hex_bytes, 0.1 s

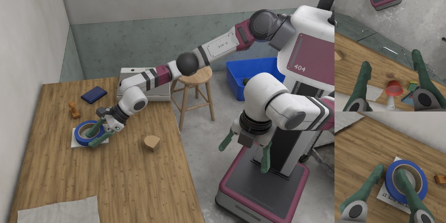R -260 722 603, -74 57 -34, -42 0 91, 32. L 198 555 409, 0 100 0, 82 0 -58, 100. Camera 756, 0 70 72, 100 0 0

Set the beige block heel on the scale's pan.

83C7FC7CA80080080047F800800800800800800000
